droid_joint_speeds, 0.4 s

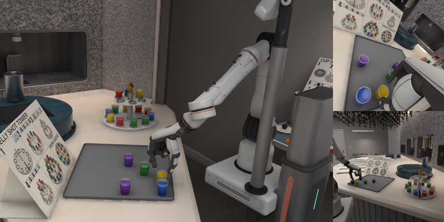R joints -89 -3 127 -62 64 84, 186 436 82, 0 0 -100, 97 26 0, 30, tips 21 31 176, 21 102 178, 9 62 105, -14 57 94, -30 56 85. Torso joints 455. Camera -687 1247 719, 69 -64 -33, -66 -74 6

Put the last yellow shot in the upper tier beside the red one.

[0.00, 0.09, 0.07, -0.05, -0.14, 0.19, 0.83, 0.000, 0.010, 0.002, 0.001, -0.014, 0.000, 0.000, 0.000, 0.000, 0.000, 0.000, 0.000, 0.000, 0.000, 0.000, 0.000]
